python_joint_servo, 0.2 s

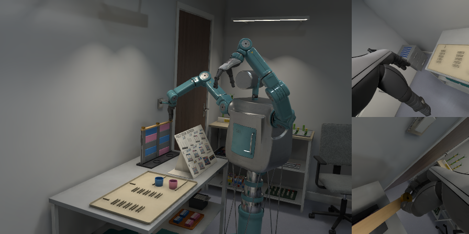R joints 7 129 -35 98 95 -76 124, 256 -670 279, 0 0 -100, -59 -81 -1, 18, tips 15 30 124, 21 65 125, 4 61 124. L joints 131 26 -62 70 79 -115 42, 478 184 624, 0 0 -100, -100 0 0, 96, tips 15 12 123, 21 -106 124, 4 -106 125. Torso joints 348. Base. Camera 1537 1370 750, -54 -82 -18, -84 54 4
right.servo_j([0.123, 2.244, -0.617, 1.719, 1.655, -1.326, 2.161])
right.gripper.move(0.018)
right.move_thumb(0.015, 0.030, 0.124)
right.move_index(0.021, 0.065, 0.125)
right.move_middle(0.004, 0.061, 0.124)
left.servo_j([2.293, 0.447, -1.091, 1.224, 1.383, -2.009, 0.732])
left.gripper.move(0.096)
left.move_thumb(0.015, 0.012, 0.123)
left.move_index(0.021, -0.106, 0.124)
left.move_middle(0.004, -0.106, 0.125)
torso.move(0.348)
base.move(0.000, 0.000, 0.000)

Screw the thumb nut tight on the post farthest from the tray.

right.servo_j([0.023, 2.225, -0.545, 1.615, 1.754, -1.419, 2.264])
right.gripper.move(0.003)
right.move_thumb(0.018, 0.058, 0.112)
right.move_index(0.020, 0.045, 0.118)
right.move_middle(0.005, 0.053, 0.121)
left.servo_j([2.293, 0.447, -1.090, 1.225, 1.384, -2.009, 0.733])
